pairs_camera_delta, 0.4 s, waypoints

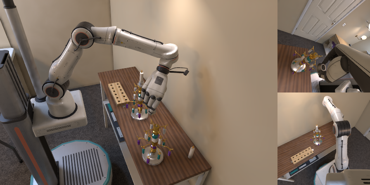R 68 84 964, -25 76 60, -30 53 -79, 12, tips 22 43 176, 22 88 178, 9 64 89, -14 61 80, -31 59 72. Base. Camera 945, 3 -80 -60

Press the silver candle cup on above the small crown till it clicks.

position x=+5 y=+12 z=-42 rotation rx=-0.2 ry=-2.9 rz=-2.2 grip=-12 thumb thumb_x=+2 thumb_y=+23 thumb_z=-8 index index_x=+4 index_y=-22 index_z=-8 middle middle_x=+0 middle_y=+0 middle_z=+0 ring ring_x=+0 ring_y=+0 ring_z=+0 little little_x=+1 little_y=+0 little_z=+0 | base forward=+0 left=+0 turn_left=+0.0
